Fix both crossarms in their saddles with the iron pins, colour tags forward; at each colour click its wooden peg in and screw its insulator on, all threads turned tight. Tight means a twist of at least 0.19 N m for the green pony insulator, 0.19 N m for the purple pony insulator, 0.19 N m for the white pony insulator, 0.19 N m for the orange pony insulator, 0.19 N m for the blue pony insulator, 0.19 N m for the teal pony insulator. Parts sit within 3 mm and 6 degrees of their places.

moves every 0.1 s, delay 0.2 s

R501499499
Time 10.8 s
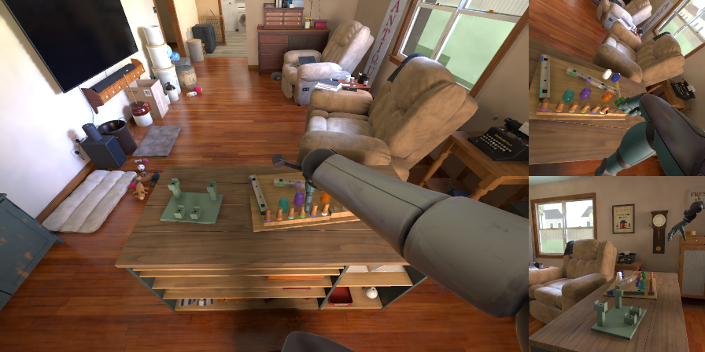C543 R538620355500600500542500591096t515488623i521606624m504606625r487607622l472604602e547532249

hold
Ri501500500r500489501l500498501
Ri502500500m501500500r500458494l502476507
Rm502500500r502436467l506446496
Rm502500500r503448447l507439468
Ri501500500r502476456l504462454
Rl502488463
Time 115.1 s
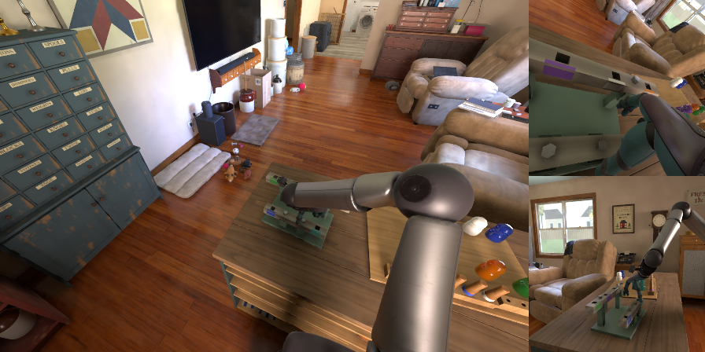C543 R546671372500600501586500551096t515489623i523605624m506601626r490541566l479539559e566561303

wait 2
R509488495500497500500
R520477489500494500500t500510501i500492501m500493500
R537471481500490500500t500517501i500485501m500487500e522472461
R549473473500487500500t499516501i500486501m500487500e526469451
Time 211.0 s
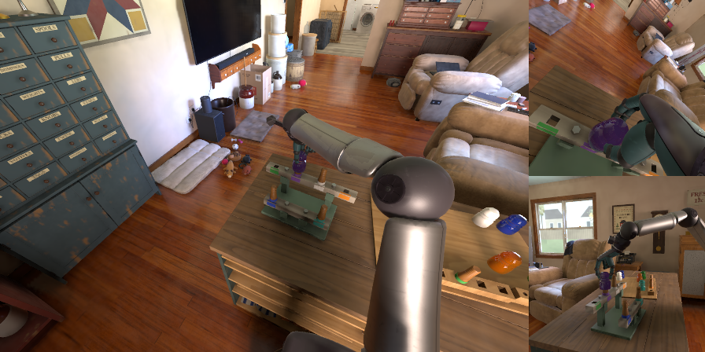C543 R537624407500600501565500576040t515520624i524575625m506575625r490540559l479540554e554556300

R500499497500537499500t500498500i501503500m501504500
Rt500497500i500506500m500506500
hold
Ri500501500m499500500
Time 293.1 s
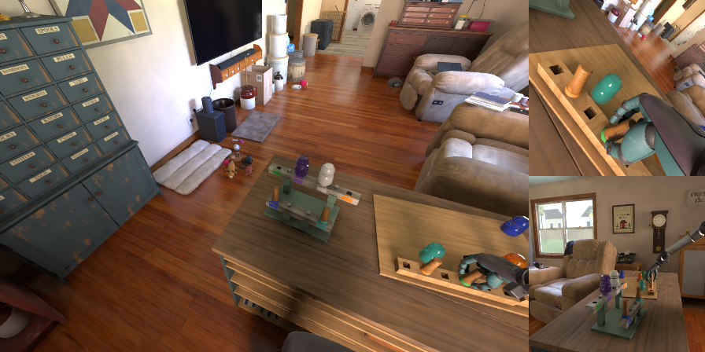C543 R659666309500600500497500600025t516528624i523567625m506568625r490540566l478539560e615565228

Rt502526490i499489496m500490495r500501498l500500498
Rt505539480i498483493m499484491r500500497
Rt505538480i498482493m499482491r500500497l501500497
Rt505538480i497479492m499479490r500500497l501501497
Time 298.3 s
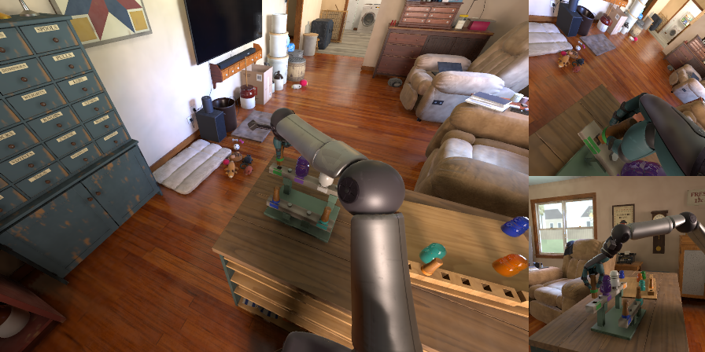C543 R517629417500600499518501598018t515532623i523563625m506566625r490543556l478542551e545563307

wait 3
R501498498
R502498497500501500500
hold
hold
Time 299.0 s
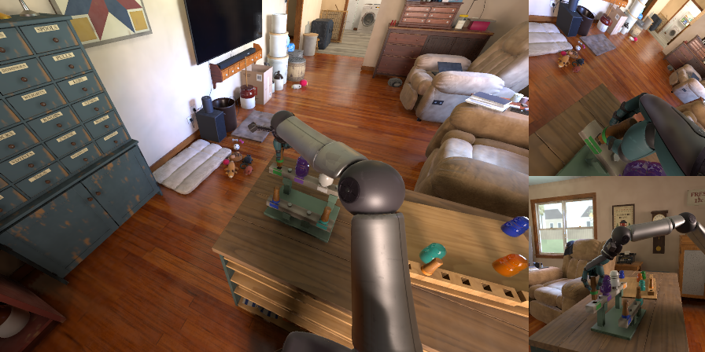C543 R517630417500600500518500598018t515532623i523563625m506566625r490543556l478542551e545563307

hold
R500503498501500501500
R500507498502500502500
R500509498
R501509498502500501500
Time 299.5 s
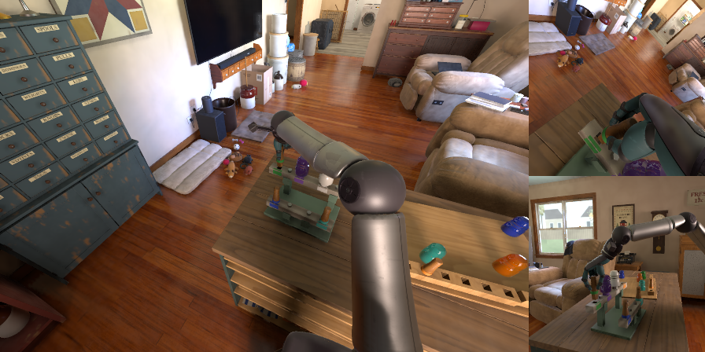C543 R518630417500600500519500598018t515532623i523563625m506566625r490543556l478542551e545563307

R500508499
R501507499
R500504499t502523491
Rt502525490m500486494
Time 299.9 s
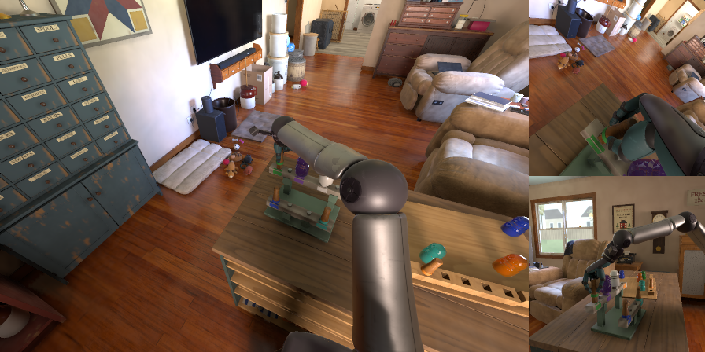C543 R517633417498600502519499598018t515532623i523563625m506566625r490543556l478542551e545562306

R501503498t503528488i499489496m500484493
Rt504532485i498487495m500482492
Rt504533484i498486495m499481491
hold
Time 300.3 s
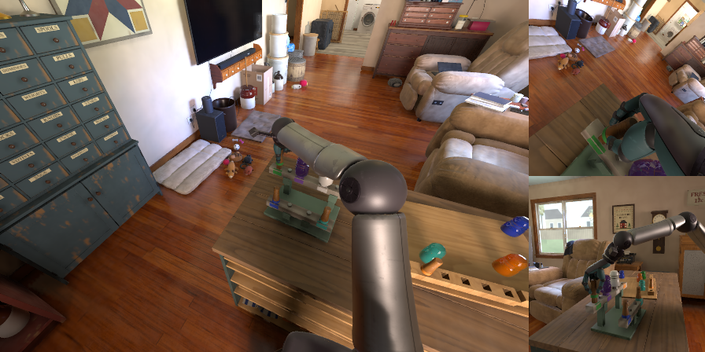C543 R517634417498600502518498598017t515532623i524562625m506566624r490543556l478542551e545562307

R500503498499496500500
R501503498499488500500t503532485
R501503499499486500500
R501502498500489500500t503530486i498487496m500482492
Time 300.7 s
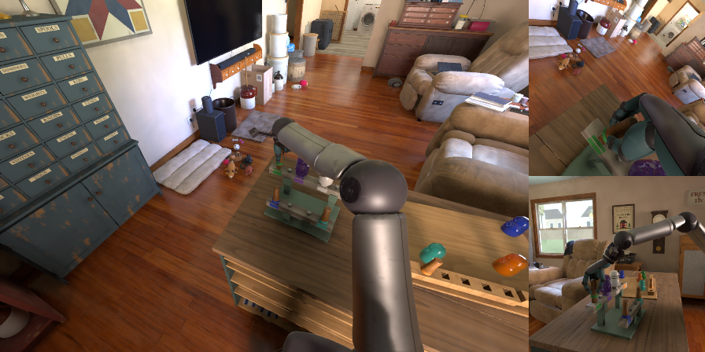C543 R517634417498600502516498599016t516533623i524562625m505566624r490543556l478542551e545562307

R500500499500499500500t502527489i498489497m500483493
R500498498500510500500t501520493i498493498m501487495
R500498498500518500500t501519493
R500498498500522500500t501519493m501488495
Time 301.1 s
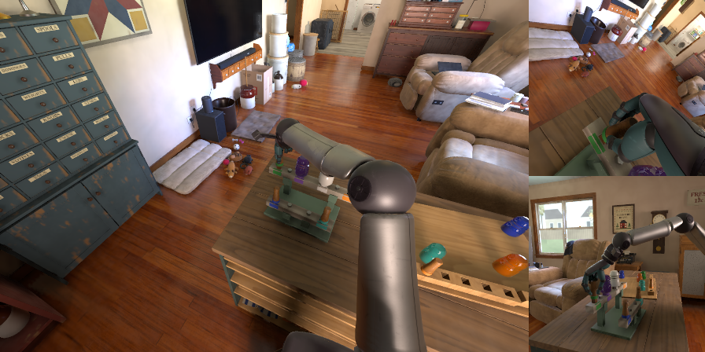C543 R517635417498600501507499600017t516533623i524562625m505566625r490543556l478542551e549563307

R501498498501520500500t501519493i499494498
Rt503522492i499493498m499486495
R501498499500502500500t505526489i498491497m499483493
R501498499500491500500t507530487i498489497m499481492
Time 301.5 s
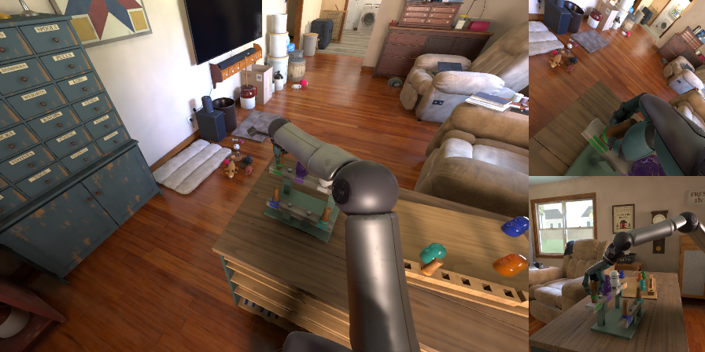C543 R517635417498600502529499596018t513532623i523562625m507568625r490543556l478542551e542563306

R501498499500487500500
R501498498500489500500
Rt506528488i498490496
Rt505527488m499483492
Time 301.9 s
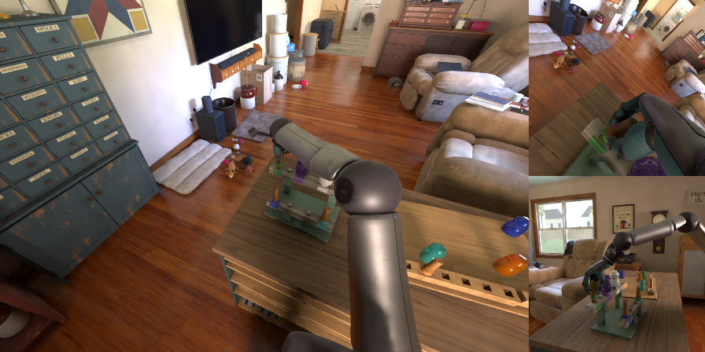C543 R517635417498600502521499598017t514533623i524562625m507567625r490543556l478542551e543563306

Rt504520492i498494497m499486494
Rt504518493i498495498m499487494
R501499499t504523491i498492498m499485494
R501502499t505528487i498489496m500482492
R501506498t505530486i498488496
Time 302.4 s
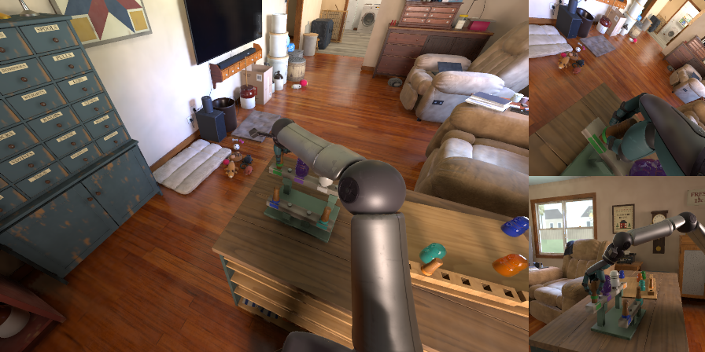C543 R517635417498600502518499598017t515532623i523563625m506567625r490543556l478542551e545563306

R501509498
R500512498
R500514499
R501517498
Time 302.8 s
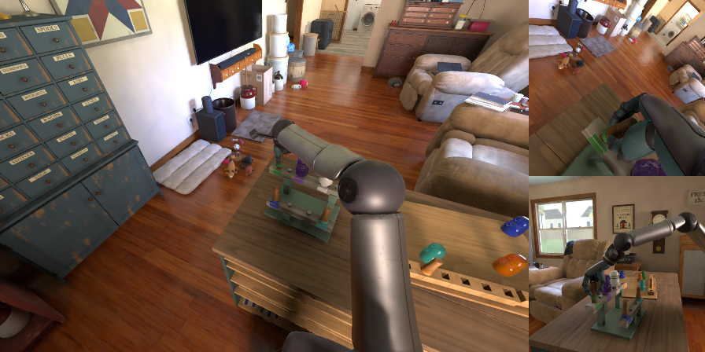C543 R517636417498600502518498598017t515533623i523562625m507567625r490543556l478542551e545563307

R501518498
R501517498
hold
Rt504529487i498487495m499484494
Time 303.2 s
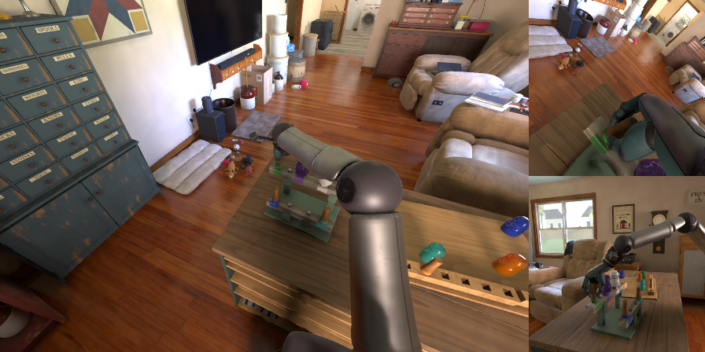C543 R517638418498600503518498598017t515533623i523562625m507567624r490543556l478542551e544564308

Rt504530487i498486495m499483494
hold
Rt504531486
hold
R502516498
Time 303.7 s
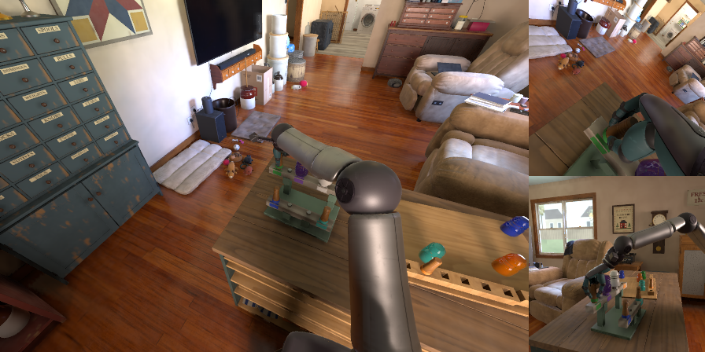C543 R517638418498600503518497598017t515533623i524561624m507567624r490543556l478542551e544564308

R501513498
R502513498
Rt504530487
hold
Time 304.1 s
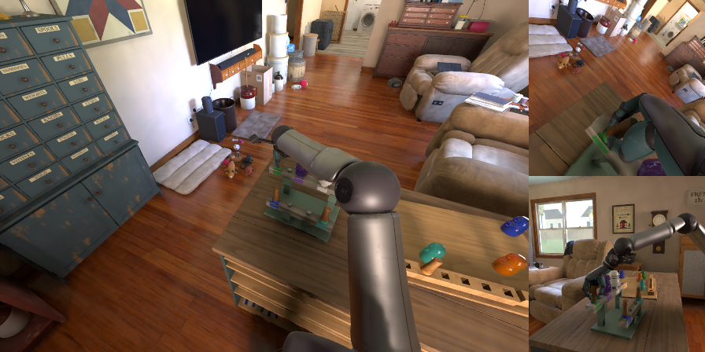C543 R517640418498600503518498598016t514533623i524561624m507567625r490543556l478542551e544564308

hold
R501509498t502516495i499493498m499491497
R501507499t500501500i500499500m500499500
R501504499t500498500i500502500m500502500
R501499498t500496500i500505500m501504500
R501482498500500500500t500490500i500511500m500509500r500499502l500499501
R501463498t500489500i500512500m500509500r500496503l501497503
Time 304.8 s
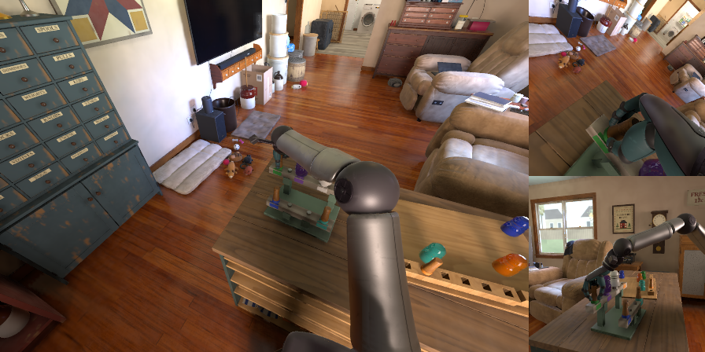C543 R517641417498600502518499598021t514529624i524563624m507569625r490543556l478542551e544564308

R502445497t501492501i499508501m499504501r500499505l501498505
R505436494m500499501r500499504
R516434486r500501505e514479482
R526440477m500498500r500499505l500501503
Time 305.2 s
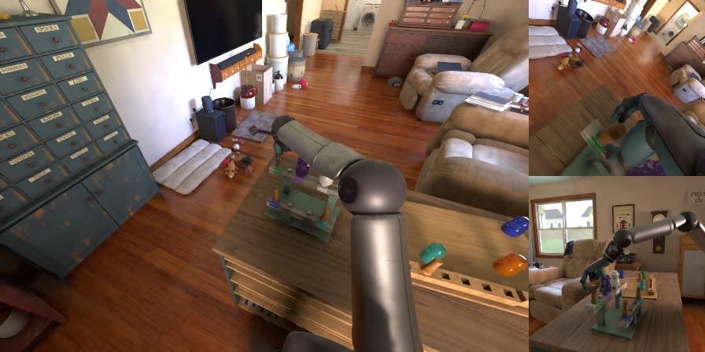C543 R517629417498600502518498598042t515519624i524575625m506577625r490541560l479539554e544562306

R539455466
R548470459r500500502l500500502
R553486454r500500501l500500501
R556497452499499500500
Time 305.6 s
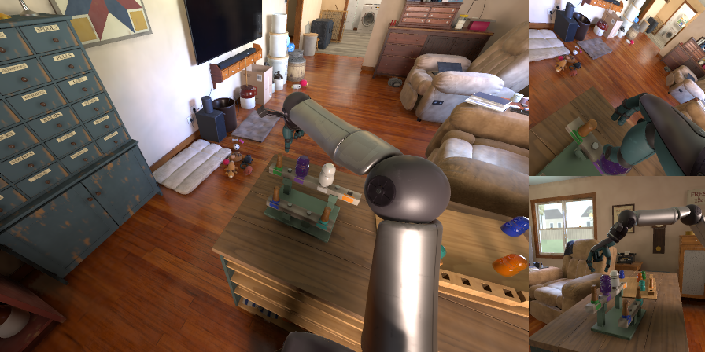C543 R526611410498600502518498598041t515519624i523575625m506574626r490540565l478540558e550553298

R556506452l500500501
R556512452
R555515452
R555516452l501499501
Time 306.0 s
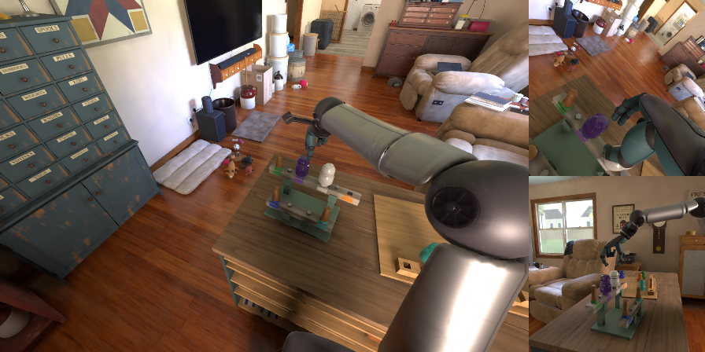C543 R544610395498600502517499598041t515519624i523575625m506574626r490540566l478540559e558543282

R555517452500499499500
R556517453
R556517453
R556517453499500500500
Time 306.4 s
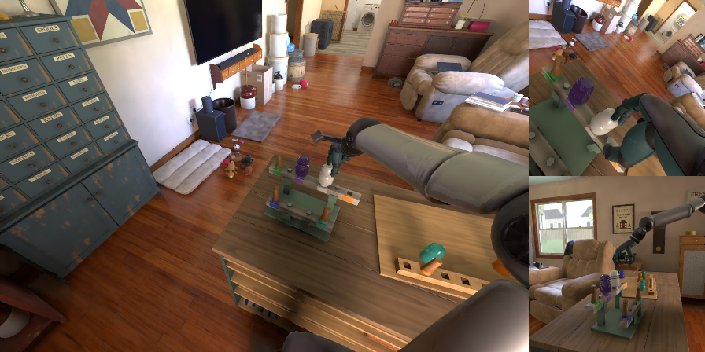C543 R562616379499600502517499599041t515519624i523575625m506574626r490540566l479539560e562537268

R555517453e512496470
R555517452
R555517452499499500500
R556517453
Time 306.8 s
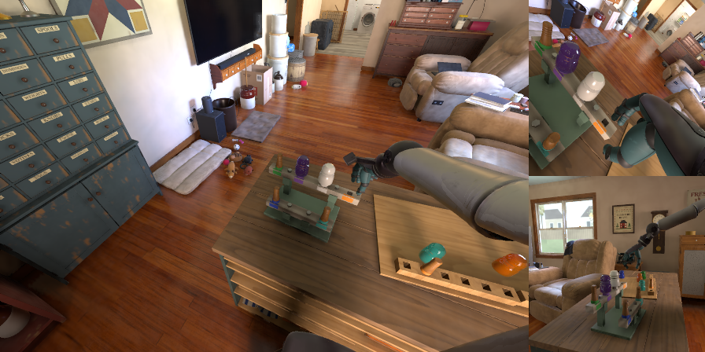C543 R580622364499600501516499599041t515519624i523575625m506574626r490540566l479539560e565535257

R556517453
R555518453
R555518452
R555519453500499499500
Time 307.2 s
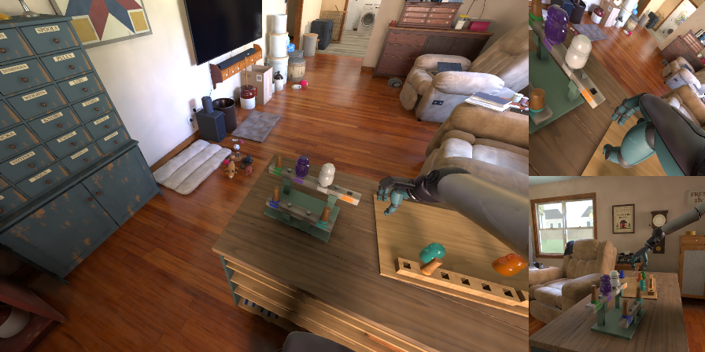C543 R598628349499600500516500599041t515519624i523575625m506574626r490540566l479539560e569534248

R554521453
R553523454
R552527455
R549531458
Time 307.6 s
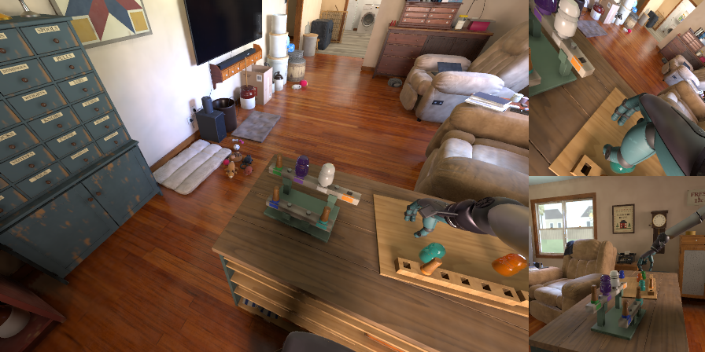C543 R616634333500600501515500599041t515519624i523575625m506574626r490540566l479539560e577536241

R539534466
R528534475
R515525486
R507514493
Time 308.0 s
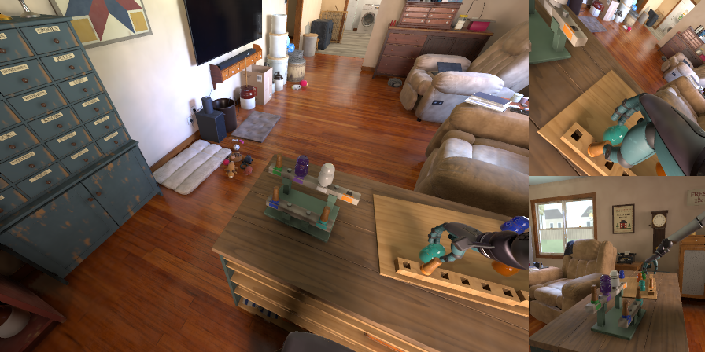C543 R630645320499600501515500599041t515519624i523575625m506574626r490540566l479539560e588542233

hold
hold
hold
hold
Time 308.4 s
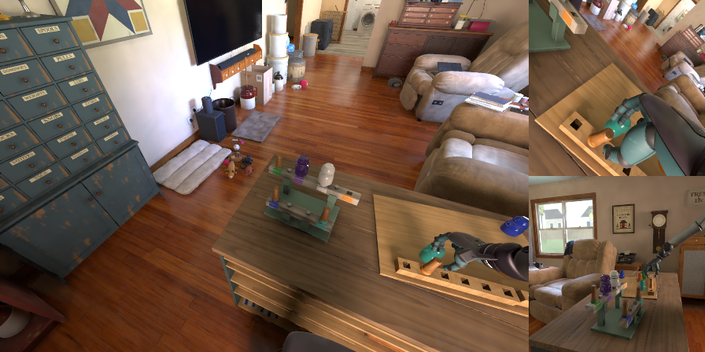C543 R633650318500600500515500599041t515519624i523575625m506574626r490540566l479539560e593545231

hold
R499499500
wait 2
R499512500
R498525500500499500500
R498536500
R499538500m500499500
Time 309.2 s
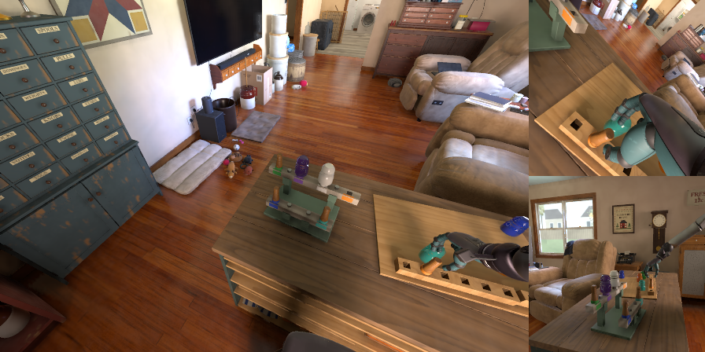C543 R633651318500600500515500599041t515519624i523575625m506574626r490540566l479539560e594545232

R499533500t500507499i500497499m500496499l500500499
R499526499t500503500i500497500m500498500
R498515500t500509499i500496500m500496499r500500499
R499507499t500499500i500501500m500500501r500500501
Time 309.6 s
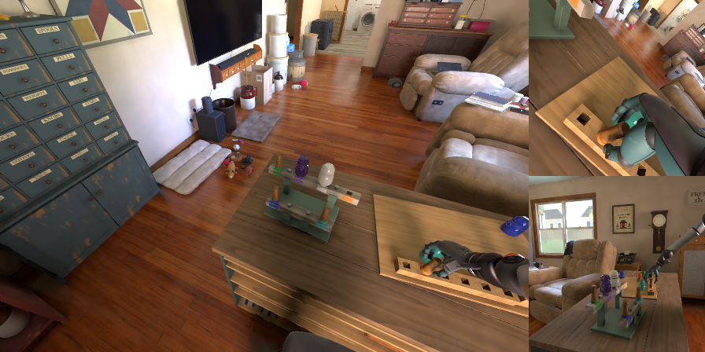C543 R633663318499600500514500599036t515522624i523573625m506572625r490540566l479539559e602551233

Ri501500500m500501500l500500501
R500500499t500503500i500494500m500495500r500500501
Rt500509501i500489501
Rt500503500i500498500m500498500r500500499
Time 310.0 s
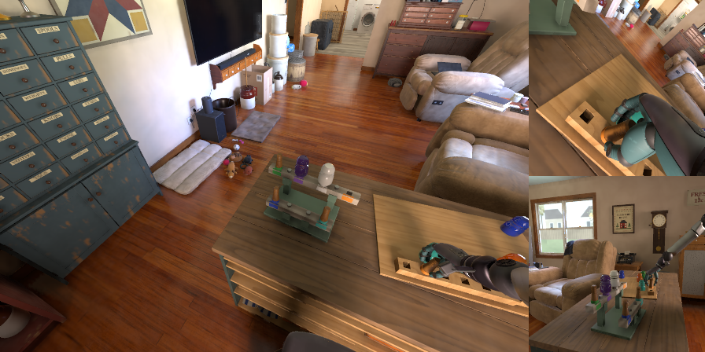C543 R633666318500600500514500599034t515523624i524572625m506572625r490540566l479539560e605553233

Rt501517495i499493497m500491497r500500498l500501498
Rt503531487i498487494m499484493r500500497l501500497
Rt505539480i497480492m499479490r500500497l501500497
Rt504537481m499479490r500500497l501500497
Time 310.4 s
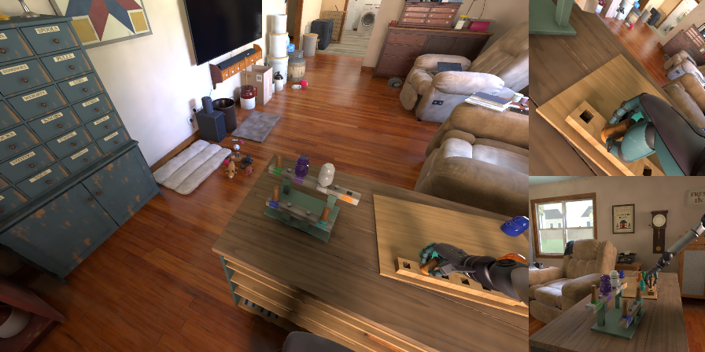C543 R633666318500600500514500599020t516531623i523565625m506566625r490540565l479539559e605553233

Ri498481493m499478490r500500497
Rr500500497l500500498
Rt504536482r500500497l500500498
Rt504534483l500501498
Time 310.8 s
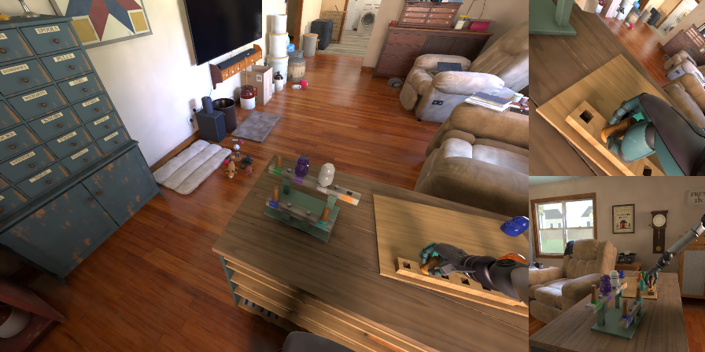C543 R633666318500600500514500599017t516533623i524564624m505566625r490540561l479539556e605553233

Rt504532484i497484494m500479490r500501497l500501498
Rt503531486i497485495m501480491l500501498
R500492500t503529487i497487495m501481491l500501498
R500479500t503528488i497487496m501482492r499501499
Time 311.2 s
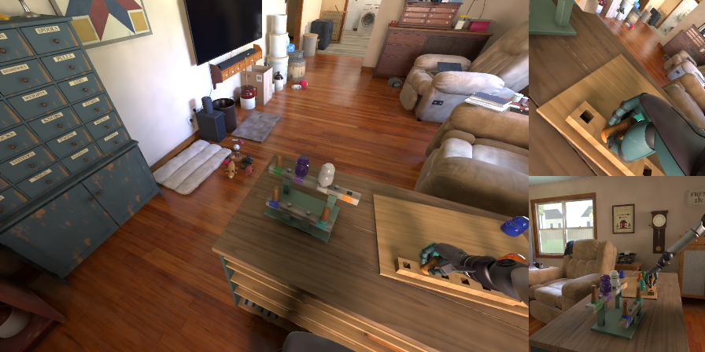C543 R633666318500600500514500599017t515533623i525563624m504566625r490540558l479540553e605553233

R497462502t502527489r499501499l500501499
R494449505500501500500t502526489i497487496
R486447514500502500500i497488496m500483492r500501499
R476454526499503500500t502525490
